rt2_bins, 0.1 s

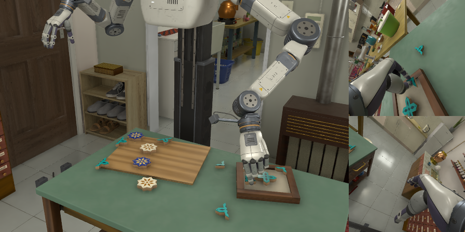R 318 -396 329, 0 0 -100, 100 0 0, 96, tips 15 -12 123, 21 106 124, 4 106 125, -13 107 122, -28 104 102. L 447 516 55, -8 19 -98, -90 -43 -1, 0, tips 15 -37 124, 17 -55 126, 6 -45 63, -10 -43 56, -22 -41 51. Base. Camera 1331 804 631, -78 -49 -39, -54 84 1

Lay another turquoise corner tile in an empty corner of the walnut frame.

0 128 128 128 128 128 128 0 128 128 128 128 128 128 128 128 128 128 128 128 128 128 128 128 128 126 129 126 129 255 128 128 128 128 128 128 128 128 128 128 128 128 128 128 128 128 128 128
